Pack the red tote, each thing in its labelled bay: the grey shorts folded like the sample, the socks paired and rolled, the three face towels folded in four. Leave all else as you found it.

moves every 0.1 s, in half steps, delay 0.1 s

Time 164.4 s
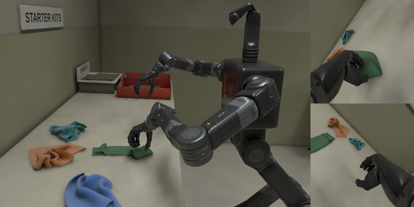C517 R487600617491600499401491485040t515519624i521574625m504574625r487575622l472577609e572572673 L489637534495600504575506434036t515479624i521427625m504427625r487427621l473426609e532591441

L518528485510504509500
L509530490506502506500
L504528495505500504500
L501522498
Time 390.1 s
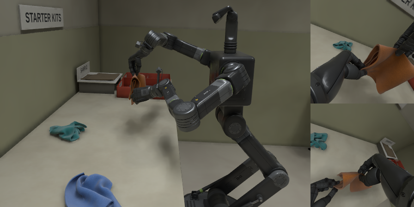C517 R473575635499600499418500557008t513534623i521555626m503558626r487557622l470560610e521533695 L477602618473550583595500531000t516463626i522450626m504447627r488453622l472451609e533591511

R503498543492480506500t501493500i500508499m500508499r501508499l502507499 L496460473481510494500
R502500547487478506500t500498500 L494454473479512493500e490424480
R501502549483480507500m500501500r500502500 L493450470477512494500
R500506551479482508500 L491448470474512496500
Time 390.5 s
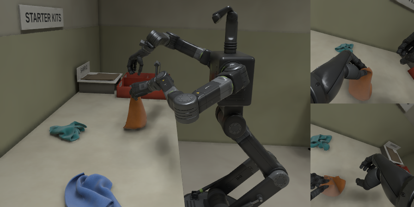C517 R473575641497600494412500547035t516522624i521571625m504572625r487571621l472572610e526534707 L476596614479558579597500526000t516463626i522450626m504448627r488453622l472451609e532581507

R498512550479482508500e541552581 L489446469472512495500
R498520550477482507500 L488446473472512495500
R498526546477482507500 L487446475474510496500
R497528541476482509500 L487448475473510498500
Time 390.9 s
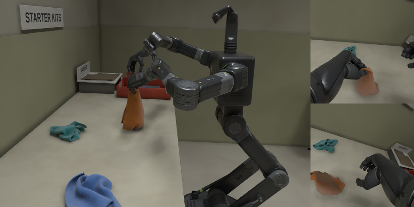C517 R472577650493597478406501534036t515521624i521572625m504572625r487573622l473574609e533543723 L474586607488573568599500517000t516463626i522450626m504447627r488453622l472451609e531567505

R497530535476482509500 L487446475473510498500
R497530528476482509500 L486446479473512498500
R496534524477484507500 L487444481474512496500
R496534520475486506500 L488444486472510497500
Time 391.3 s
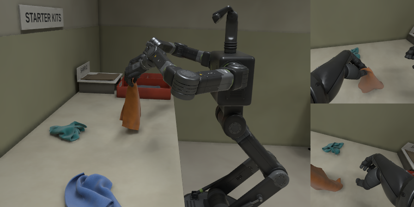C517 R471583657492592463403501523036t515521624i521572625m504572625r487573622l473574609e543552734 L471577602494583555599501510000t516463626i522450626m504447627r488453622l472451609e529558507

R495538515473486504500 L490444486472508497500
R496542513472486503500 L489444488471508499500e486444531
R496544511473486504500 L489444490473508500500e491444529
R495544509476488503500 L490446492475508500500e489450532
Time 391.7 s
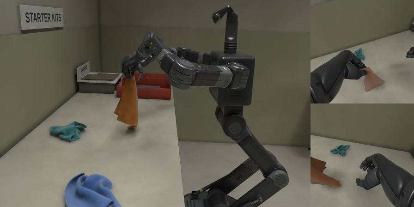C517 R469590659494584447401501513036t515521624i521572625m504572625r487573622l473574609e551559740 L469568599499592539600500504000t516463626i522450626m504447627r488453622l472451609e526548512

R496542507478490503500 L492450493477506501500
R496538505480492502500 L494458494481504500500
R497532503482492503500 L495464496483504501500
R497524501487494502500 L497472497487504500500
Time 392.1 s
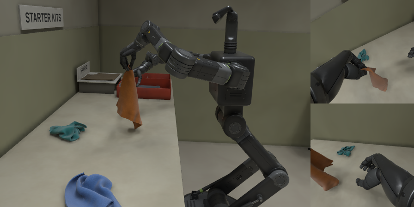C517 R469597661497576436400501506036t515521624i521572625m504572625r487573622l473574609e555565742 L467560597500597526600500500000t516463626i522450626m504447627r488453622l472451609e524540518

R499518502491496501500 L499478497491504501500
L501486496
R503502499 L503492499497500501500
hold
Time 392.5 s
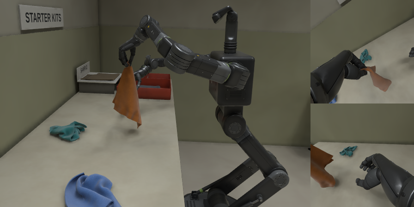C517 R468602661498571429400500502036t515521624i521572625m504572625r487573622l473574609e556567743 L466555597501598518600500497000t516463626i522450626m504447627r488453622l472451609e524536521

hold
hold
hold
R501496496
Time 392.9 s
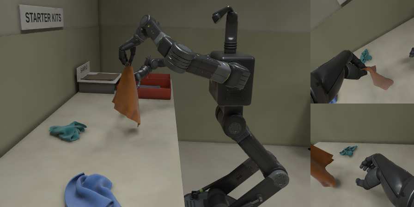C517 R468602661498571429400500502036t515521624i521572625m504572625r487573622l473574609e556567743 L466554597500599517600500498000t516463626i522450626m504447627r488453622l472451609e523536521

R502496494 L502500494
R502496492
hold
hold
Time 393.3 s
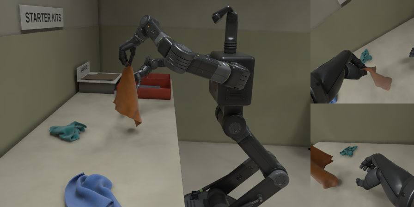C517 R468602661498571429400500502036t515521624i521572625m504572625r487573622l473574609e556567742 L466555596500599517600500498000t516463626i522450626m504447627r488453622l472451609e524536521

hold
hold
hold
hold
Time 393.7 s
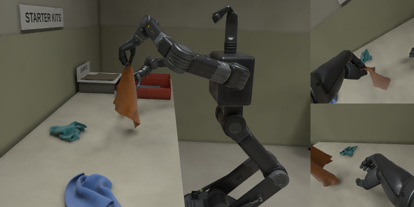C517 R468602660498571429400500502036t515521624i521572625m504572625r487573622l473574609e556567742 L466555596500599517600500498000t516463626i522450626m504447627r488453622l472451609e524536521

hold
hold
hold
hold
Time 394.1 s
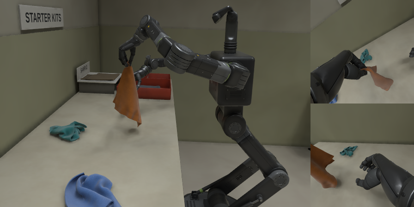C517 R468602660498571429400500502036t515521624i521572625m504572625r487573622l473574609e556567742 L466555596500599517600500498000t516463626i522450626m504447627r488453622l472451609e524536521

hold
hold
hold
hold
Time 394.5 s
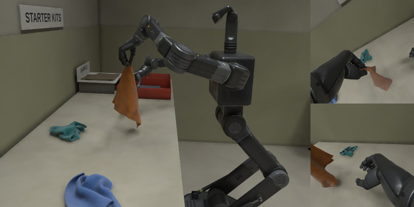C517 R468602660498571429400500502036t515521624i521572625m504572625r487573622l473574609e556567742 L466555596500599517600500498000t516463626i522450626m504447627r488453622l472451609e524536521

hold
hold
hold
hold
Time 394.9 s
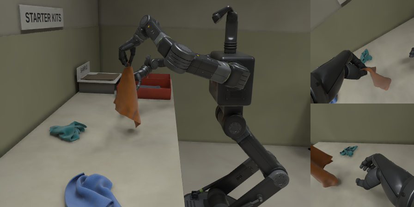C517 R468602660498571429400500502036t515521624i521572625m504572625r487573622l473574609e556567742 L466555596500599517600500498000t516463626i522450626m504447627r488453622l472451609e524536521

hold
hold
hold
hold
